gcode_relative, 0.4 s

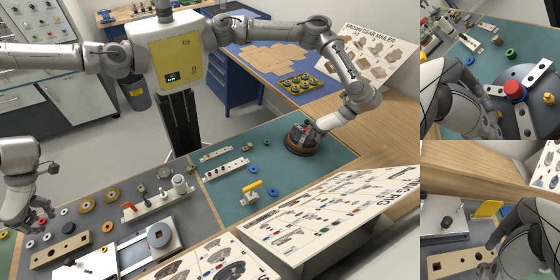R 475 -613 170, 0 1 -100, 71 -70 0, 10, tips 16 33 135, 17 71 136, 7 47 81, -11 43 71. L 610 389 86, 0 0 -100, 31 95 0, 0, tips 19 -43 122, 19 -60 123, 7 -48 70, -11 -45 62. Camera 897 -240 732, -60 27 -75, 47 88 -6

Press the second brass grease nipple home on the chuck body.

T1 G91 G1 X-0.5 Y-0.2 Z0.1 A0.0 B0.0 C0.0 S10.6
T2 G91 G1 X-0.8 Y-0.2 Z2.2
T2 M100 (thumb) -0.3 -2.3 -0.5
T2 M100 (index) 0.6 3.6 -1.6
T2 M100 (middle) 0.0 0.0 -1.2
